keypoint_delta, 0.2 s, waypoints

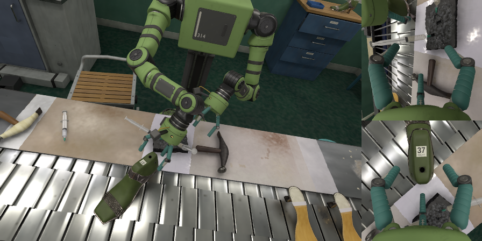R 8 618 365, -43 81 -40, -90 -33 29, 94. L 164 599 503, -50 66 -56, -43 37 82, 98. Camera 710, 12 74 66, 99 -16 0

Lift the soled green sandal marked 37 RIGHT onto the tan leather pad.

R430459527578480484543524448 L450450460500500500500500500
